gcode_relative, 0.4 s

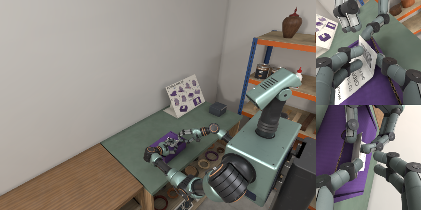R 551 -121 129, 69 61 -38, 28 25 93, 15, tips 0 -17 145, 12 15 146, -12 16 146. L 564 -76 99, -2 -96 -30, -81 19 -55, 16, tips 0 17 146, 12 -15 147, -12 -16 147. Base. Camera -71 686 1008, 61 -60 -51, -71 -70 -4

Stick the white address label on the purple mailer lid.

T1 G91 G1 X0.0 Y0.0 Z0.0 A0.0 B0.0 C0.0 S15.0
T2 G91 G1 X0.7 Y-1.3 Z-0.4 A0.1 B0.4 C0.1 S15.8
